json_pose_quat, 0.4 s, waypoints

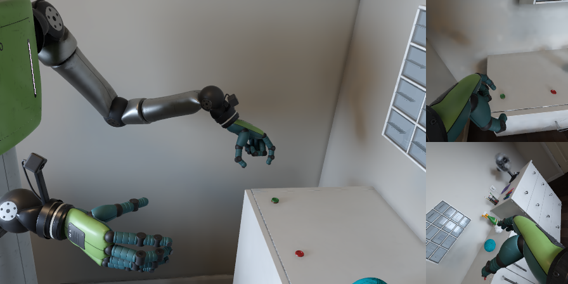R 474 -234 243, 83 55 -7, 55 -83 -3, 96, tips 15 -12 123, 21 106 124, 4 106 125, -13 107 122, -28 104 102. L 647 240 115, 25 -48 -84, -88 -48 1, 41, tips 15 -9 117, 15 -85 118, 6 -43 74, -10 -41 66, -21 -39 59. Camera 615 -766 674, -8 89 -45, 99 13 7
{"right": {"position": [0.474, -0.234, 0.243], "rotation": [0.206, -0.703, -0.201, -0.650], "gripper": 0.096, "thumb": [0.015, -0.012, 0.123], "index": [0.021, 0.106, 0.124], "middle": [0.004, 0.106, 0.125], "ring": [-0.013, 0.107, 0.122], "little": [-0.028, 0.104, 0.102]}, "left": {"position": [0.647, 0.240, 0.115], "rotation": [0.147, 0.826, -0.489, 0.239], "gripper": 0.041, "thumb": [0.015, -0.009, 0.117], "index": [0.015, -0.085, 0.118], "middle": [0.006, -0.043, 0.074], "ring": [-0.010, -0.041, 0.066], "little": [-0.021, -0.039, 0.059]}}

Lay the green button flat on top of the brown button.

{"done": true}
